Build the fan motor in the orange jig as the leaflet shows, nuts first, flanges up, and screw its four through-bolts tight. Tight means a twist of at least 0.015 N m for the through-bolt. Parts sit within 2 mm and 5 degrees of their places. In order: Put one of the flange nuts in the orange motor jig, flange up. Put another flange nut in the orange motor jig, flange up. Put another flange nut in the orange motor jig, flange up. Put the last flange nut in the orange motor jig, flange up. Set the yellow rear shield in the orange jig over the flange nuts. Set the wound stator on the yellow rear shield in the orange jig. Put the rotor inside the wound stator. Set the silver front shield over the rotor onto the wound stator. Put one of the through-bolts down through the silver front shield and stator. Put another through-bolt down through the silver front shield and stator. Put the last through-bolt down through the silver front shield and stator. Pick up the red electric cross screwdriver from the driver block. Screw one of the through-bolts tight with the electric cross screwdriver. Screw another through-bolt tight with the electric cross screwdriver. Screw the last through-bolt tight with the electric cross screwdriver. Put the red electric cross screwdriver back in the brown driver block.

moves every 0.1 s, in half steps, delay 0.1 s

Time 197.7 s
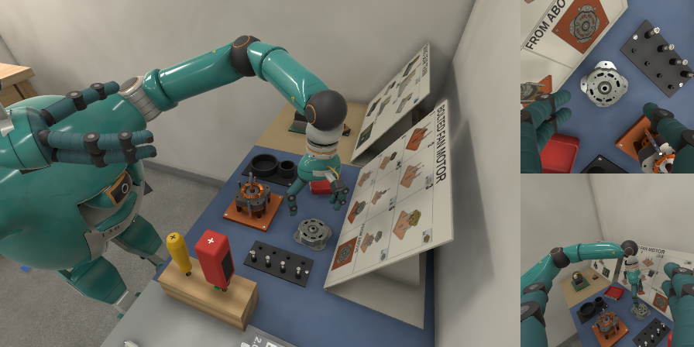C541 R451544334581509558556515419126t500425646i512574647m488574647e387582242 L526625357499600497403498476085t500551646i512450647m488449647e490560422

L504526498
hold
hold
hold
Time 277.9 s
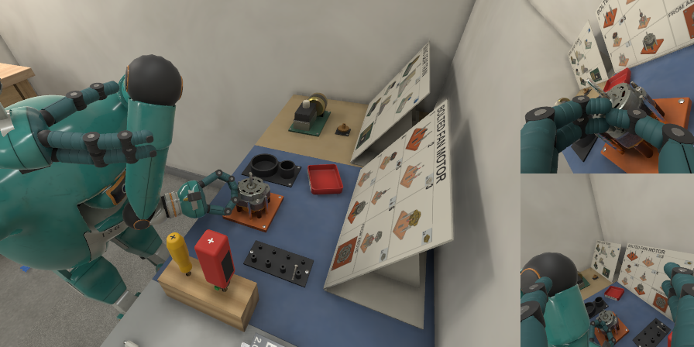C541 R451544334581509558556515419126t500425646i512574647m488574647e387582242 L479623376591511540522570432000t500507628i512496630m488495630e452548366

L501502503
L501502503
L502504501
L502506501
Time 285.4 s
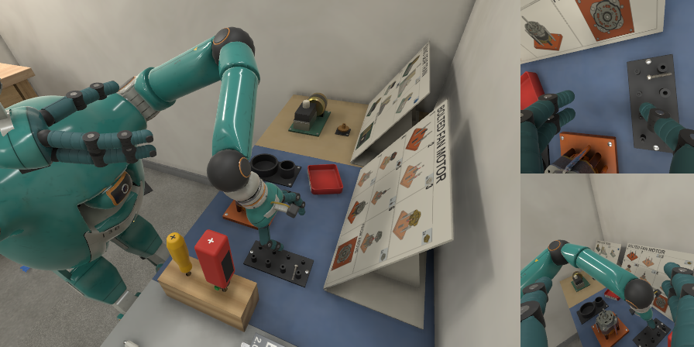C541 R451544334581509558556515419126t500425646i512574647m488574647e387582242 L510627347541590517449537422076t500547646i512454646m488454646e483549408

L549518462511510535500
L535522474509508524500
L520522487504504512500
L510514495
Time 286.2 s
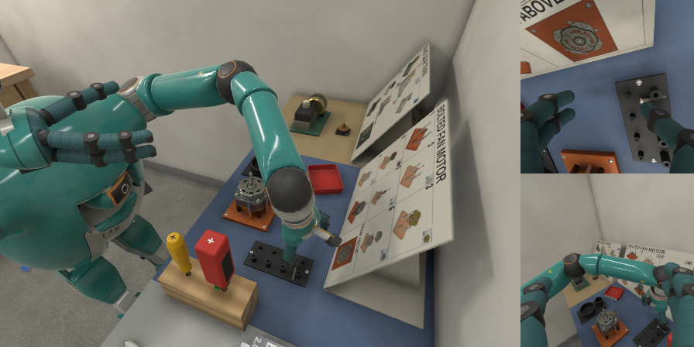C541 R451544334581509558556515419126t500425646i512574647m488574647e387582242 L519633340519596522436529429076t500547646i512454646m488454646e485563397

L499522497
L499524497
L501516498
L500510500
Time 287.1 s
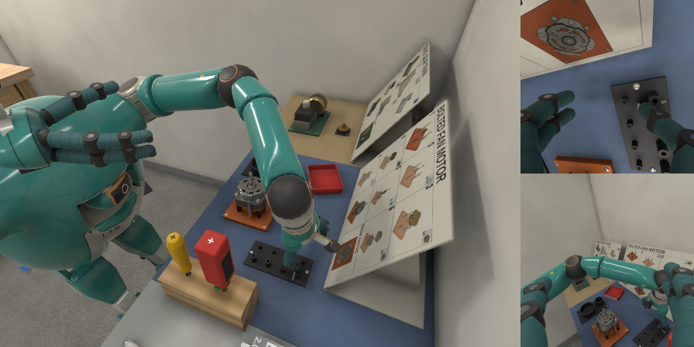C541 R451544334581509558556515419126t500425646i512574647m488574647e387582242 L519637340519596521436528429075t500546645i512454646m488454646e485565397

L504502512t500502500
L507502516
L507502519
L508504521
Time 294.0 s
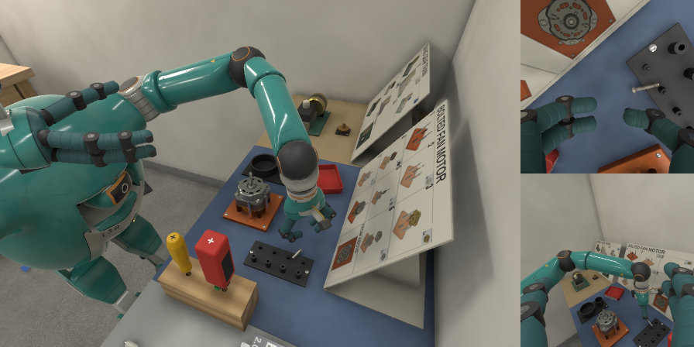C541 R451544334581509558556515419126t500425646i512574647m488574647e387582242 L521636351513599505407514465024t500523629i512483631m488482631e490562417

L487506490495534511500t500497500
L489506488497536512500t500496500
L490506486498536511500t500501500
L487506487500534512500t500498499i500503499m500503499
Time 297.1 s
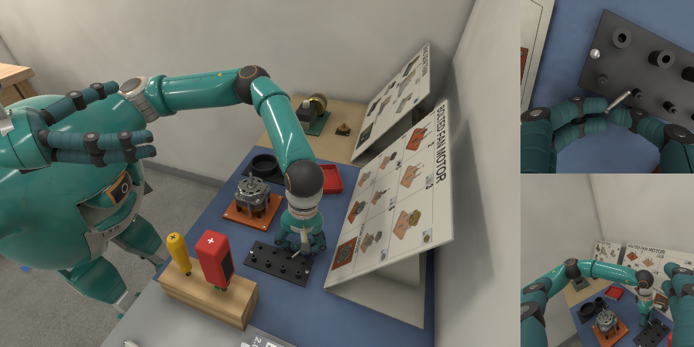C541 R451544334581509558556515419126t500425646i512574647m488574647e387582242 L516647346500600500400500506000t500511630i512491631m488495630e492572415

Lt500497498
hold
Lt500497499
Lm500501500
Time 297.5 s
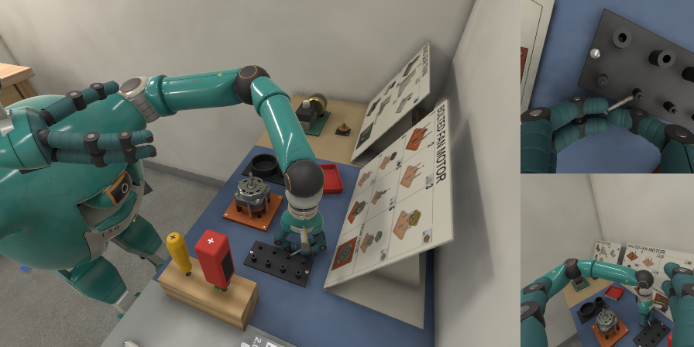C541 R451544334581509558556515419126t500425646i512574647m488574647e387582242 L516647346500600500400500506000t500509629i512493630m488494629e492572415

Li500503499
hold
L502500501500498500500
L502498504500494500500
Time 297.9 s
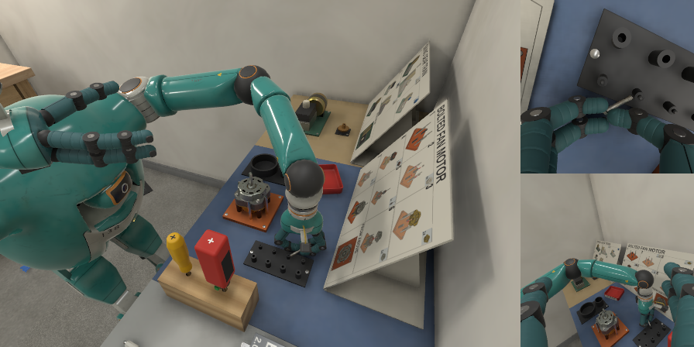C541 R451544334581509558556515419126t500425646i512574647m488574647e387582242 L516647346500600500400500506000t500509629i512493630m488495629e492572415

L506496509500488500500
L507496511500484500500
L508498514500476500500e500488507
L506498518500470500500m500501500e501488510
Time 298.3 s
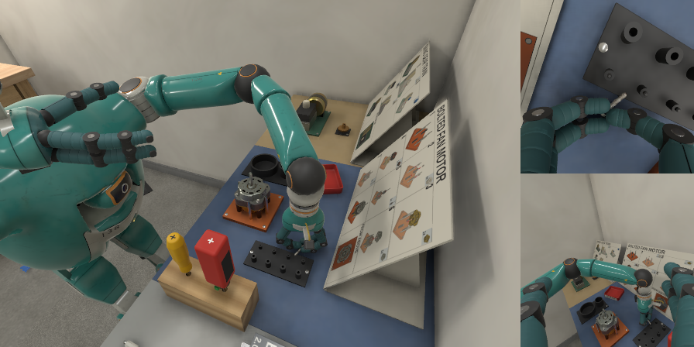C541 R451544334581509558556515419126t500425646i512574647m488574647e387582242 L518646348500600500400500496000t500507628i512495630m488495629e492571416

L503498521500466500500
L502500523500464500500t500499500
L502502523500462500500i500502500
L502502520500464500500
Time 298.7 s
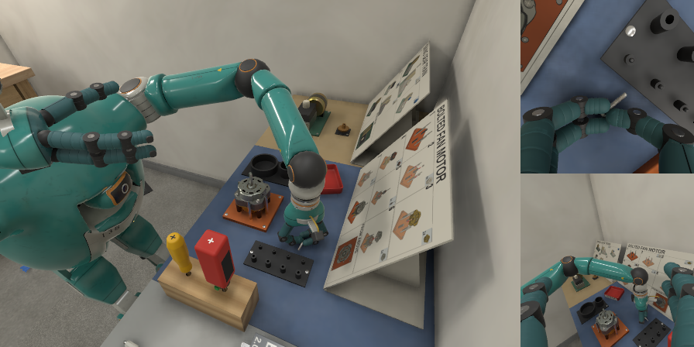C541 R451544334581509558556515419126t500425646i512574647m488574647e387582242 L518646353500600500404500471000t500507628i512495630m488496629e492569421

L502500515500466500500t500498499
L502502513502468501500i500502499m500501500
L501504510502476501500
L500504507500484500500
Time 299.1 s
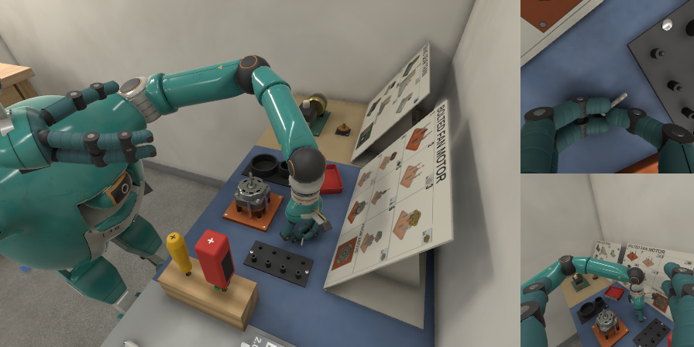C541 R451544334581509558556515419126t500425646i512574647m488574647e387582242 L519646356500600500413500450000t500507629i512495630m488496630e492569423

L500502504500492500500
hold
hold
hold
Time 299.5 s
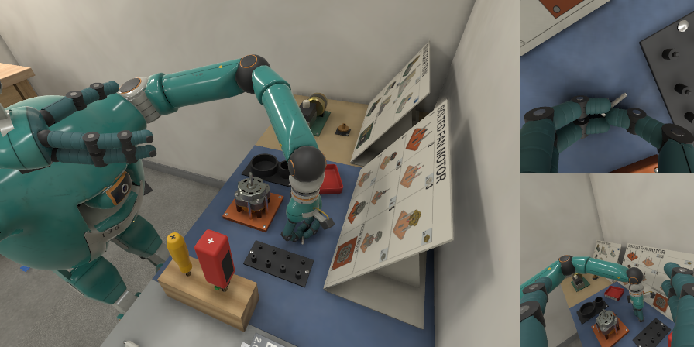C541 R451544334581509558556515419126t500425646i512574647m488574647e387582242 L519647357500600500417500444000t500507629i512495630m488496630e492569424

Li500501500
Lt500500501i500501500
Lt500502500i500498500m500498500
Lt500503500i500497500m500497500
Lt500505500i500495500m500495500
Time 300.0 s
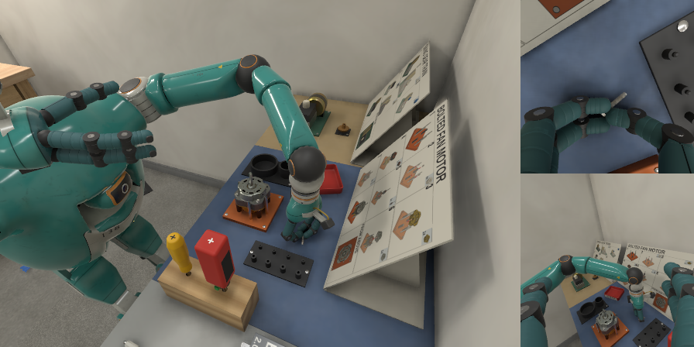C541 R451544334581509558556515419126t500425646i512574647m488574647e387582242 L519647357500600500417500444000t500508629i512495630m488495630e492569423

Lt500508500i500491500m500491500
Lt500507500i500491500m500491500
Lm500493501
Lm500496501
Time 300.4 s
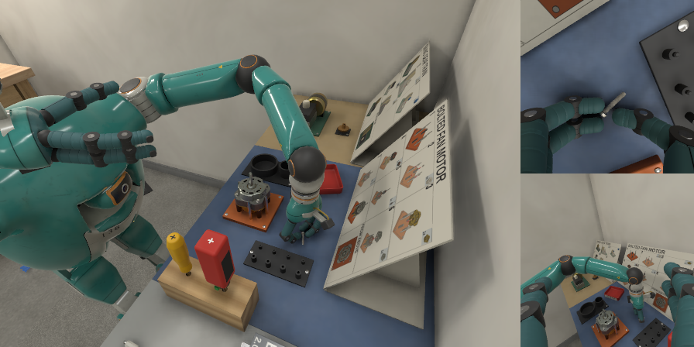C541 R451544334581509558556515419126t500425646i512574647m488574647e387582242 L519647357500600500417500444012t500516629i512486630m488487630e492569423

Lt500501501
hold
Lm500499500
L500496500
L500490500
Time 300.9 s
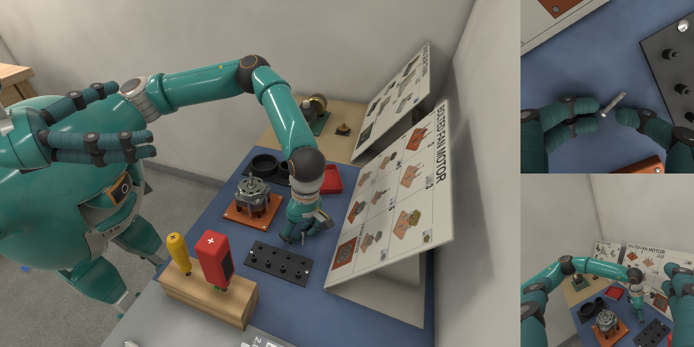C541 R451544334581509558556515419126t500425646i512574647m488574647e387582242 L519647357500600500417500444016t500517630i512484630m488484630e492569423

L500484500
L500482500
L500486500500484500500
L502492501500458500500
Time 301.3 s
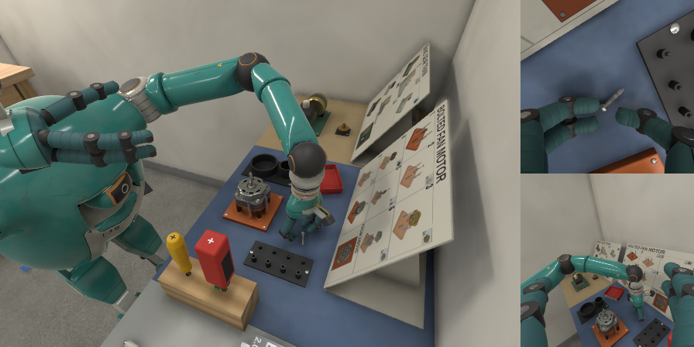C541 R451544334581509558556515419126t500425646i512574647m488574647e387582242 L519643357500600500420500440017t500517630i512484630m488484630e492567424

L503496502500432500500e498488496
L503498502501412498500
L503500502501402498500
L502500504500398500500e498488496
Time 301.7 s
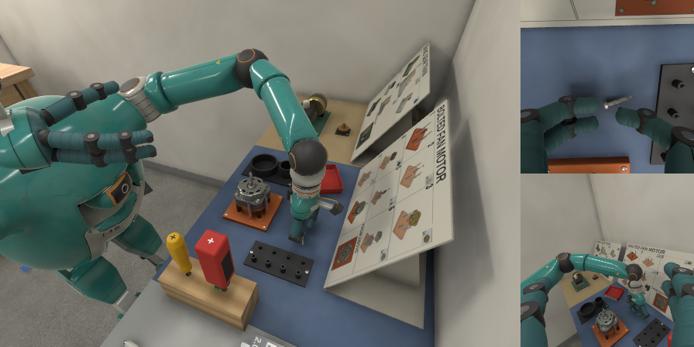C541 R451544334581509558556515419126t500425646i512574647m488574647e387582242 L519643357500600500459500409017t500517630i512484630m488484630e491565424

L502498504500396500500
L502500504500396500500
L502500504500398500500e496486495
L505500503500404500500
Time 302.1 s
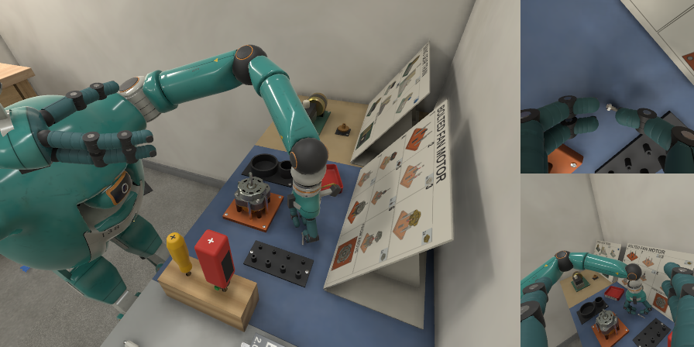C541 R451544334581509558556515419126t500425646i512574647m488574647e387582242 L520643358500600500534500406017t500517630i512484630m488484630e491563423

L503500502502426501500
L502498501500464500500
hold
hold
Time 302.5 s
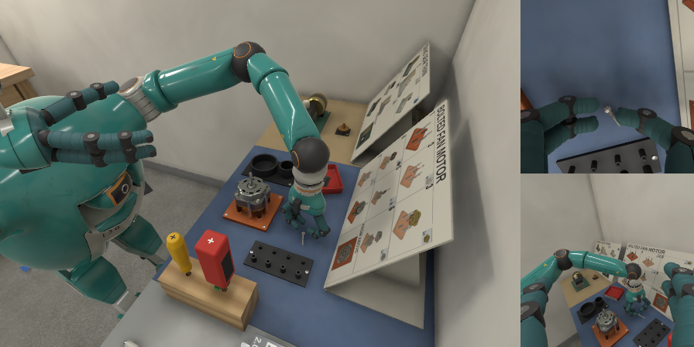C541 R451544334581509558556515419126t500425646i512574647m488574647e387582242 L520643358500600499570500429017t500517630i512484630m488484630e490561423

hold
L500512496502500501500
L501522491503498499500
L500524493
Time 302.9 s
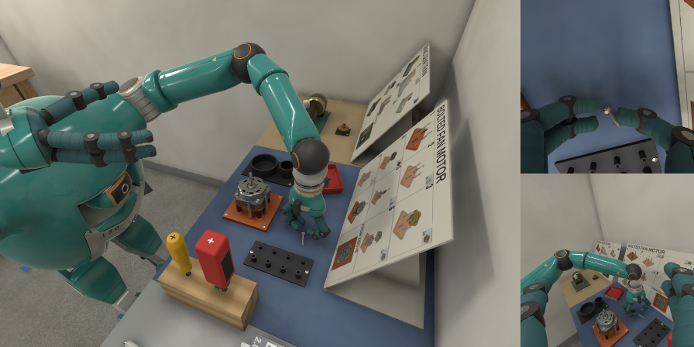C541 R451544334581509558556515419126t500425646i512574647m488574647e387582242 L520645357500600500571500429017t500517630i512484630m488484630e490562421

L499516497
L500510500
hold
hold
Lt500496500i500504500m500504500
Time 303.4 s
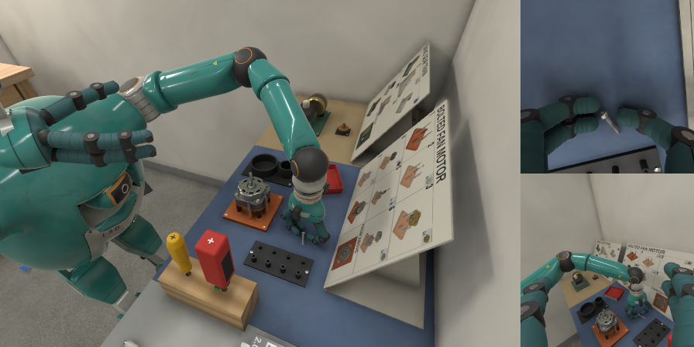C541 R451544334581509558556515419126t500425646i512574647m488574647e387582242 L520647357500600500571500429016t500517629i512484630m488484630e491563420

Lt500495500m500505500
Li500504500
Lt500497500i500505500m500505500
Lt500497500m500505500
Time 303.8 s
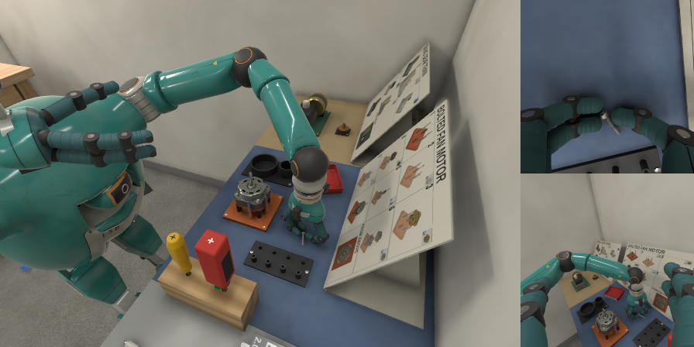C541 R451544334581509558556515419126t500425646i512574647m488574647e387582242 L520647357500600500571500429007t500512629i512488630m488488630e491563420

Li500504500m500505500
Lt500497500i500505500m500505500
Lt500496500m500505500
Li500504500
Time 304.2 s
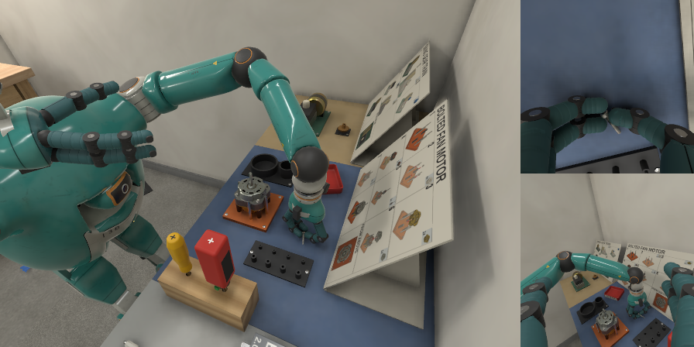C541 R451544334581509558556515419126t500425646i512574647m488574647e387582242 L520647357500600500571500429000t500509629i512494630m488494630e491563420

Lt500496500
Lt500500499i500500499m500500499
Lt500499499i500501499m500502499
hold
Lt500498499i500502499m500503499
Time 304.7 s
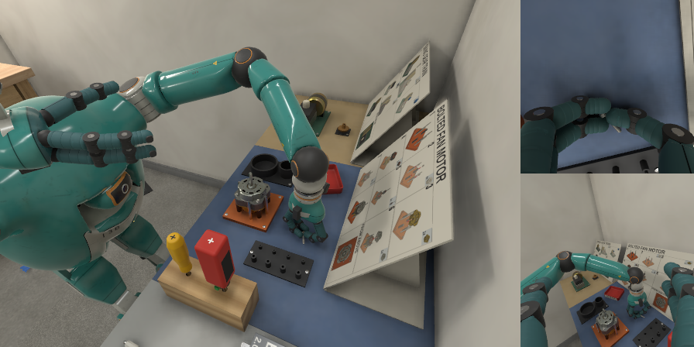C541 R451544334581509558556515419126t500425646i512574647m488574647e387582242 L520647357500600501571500429000t500508629i512496629m488495630e491563420

hold
Li500501500
hold
L500500500
L500498500
L500494500
L500488500
L500484500
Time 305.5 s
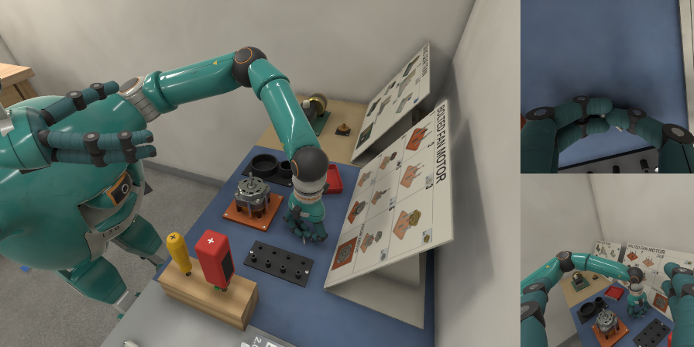C541 R451544334581509558556515419126t500425646i512574647m488574647e387582242 L520646357500600501571500429000t500507628i512497629m488496630e490563421

L500484500
L500484500
L501488498
hold
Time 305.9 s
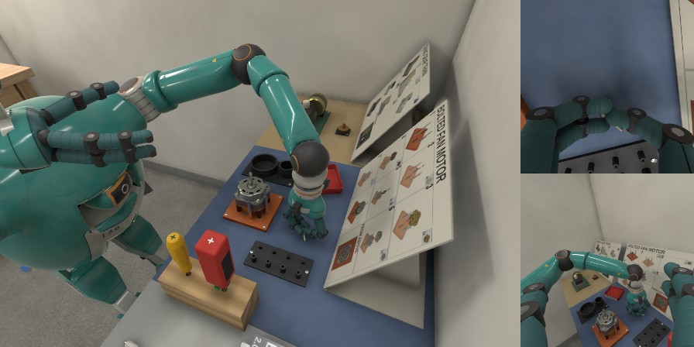C541 R451544334581509558556515419126t500425646i512574647m488574647e387582242 L520643357500600500571500429000t500507628i512497629m488496630e490561421

hold
hold
L497498505497492505500
L495492508495482511500
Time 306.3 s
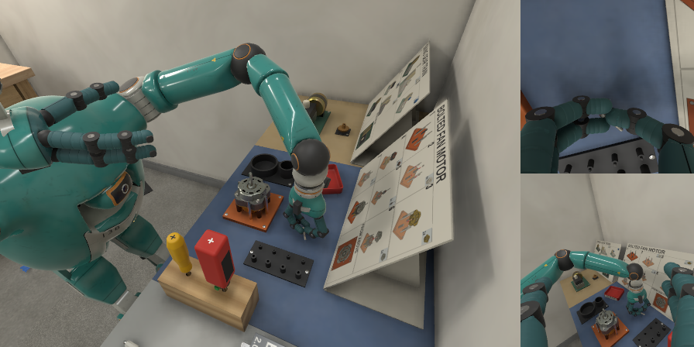C541 R451544334581509558556515419126t500425646i512574647m488574647e387582242 L520642357499600500572501431000t500507628i512497629m488496630e490561422

L494488513493478515500
L495488516494474517500
L495488516493472519500
L495486516493468522500
